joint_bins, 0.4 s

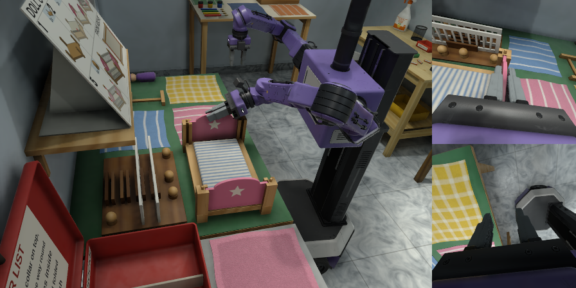R joints 115 92 90 127 -19 -143 -1, 350 -370 122, 0 0 -100, -100 -9 0, 43. L joints 135 32 57 131 21 90 86, 529 97 148, 91 7 -41, 8 -100 0, 11. Torso joints 543. Base. Camera 662 1028 793, -13 -76 -63, -99 13 5

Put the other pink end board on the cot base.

128 128 128 128 128 128 128 118 127 127 127 128 126 128 129 1 128 128 128 128
